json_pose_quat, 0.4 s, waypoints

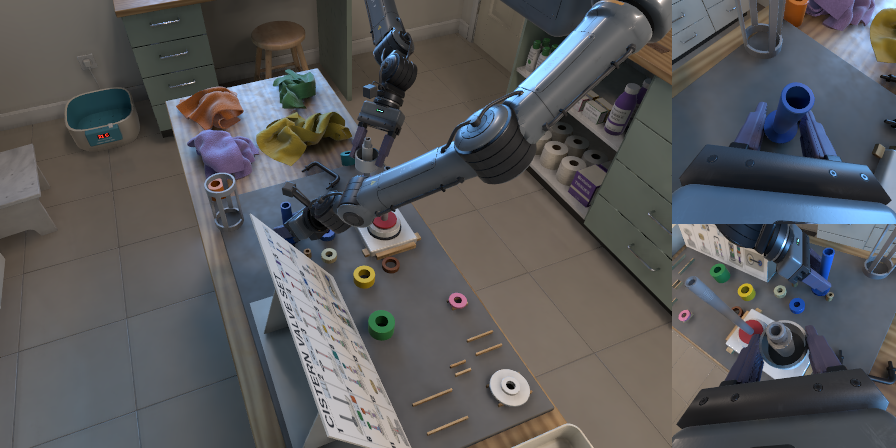R 371 -52 945, 56 47 -68, 64 -77 0, 56. L 587 -15 833, 36 -64 -68, -87 -50 0, 46. Base. Camera 741 789 1697, -22 -65 -73, -94 35 -2
{"right": {"position": [0.371, -0.052, 0.945], "rotation": [0.137, -0.861, -0.314, -0.376], "gripper": 0.056}, "left": {"position": [0.587, -0.015, 0.833], "rotation": [0.201, 0.794, -0.458, 0.346], "gripper": 0.046}, "base": [0.000, 0.000, 0.000]}

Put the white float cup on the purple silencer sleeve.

{"right": {"position": [0.371, -0.052, 0.906], "rotation": [0.137, -0.862, -0.313, -0.375], "gripper": 0.047}, "left": {"position": [0.586, -0.014, 0.834], "rotation": [0.201, 0.795, -0.458, 0.344]}, "base": [0.000, 0.000, -0.001]}
